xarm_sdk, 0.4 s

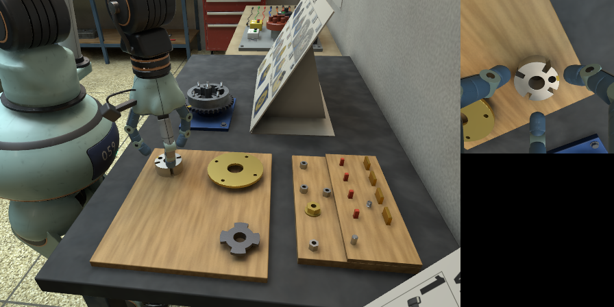R 259 -131 918, 0 1 -100, -47 88 1, 59, tips 0 -38 147, 33 19 147, -32 19 147. Base. Camera 443 -610 1246, -11 82 -57, 99 11 -3
arm.set_servo_cartesian([259.3, -131.1, 918.3, 179.6, -0.1, -152.2])
arm.set_gripper_position(356)
arm.move_thumb(0.0, -37.9, 146.7)
arm.move_index(32.7, 18.8, 147.1)
arm.move_middle(-32.5, 19.1, 146.7)
base.move(0.0, 0.0, 0.0)

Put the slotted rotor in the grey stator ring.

arm.set_servo_cartesian([260.5, -130.3, 897.4, 179.6, -0.1, -152.2])
arm.set_gripper_position(291)
arm.move_thumb(0.0, -32.9, 146.7)
arm.move_index(27.7, 15.8, 147.1)
arm.move_middle(-28.5, 16.1, 146.7)
base.move(-0.2, 0.0, 0.0)
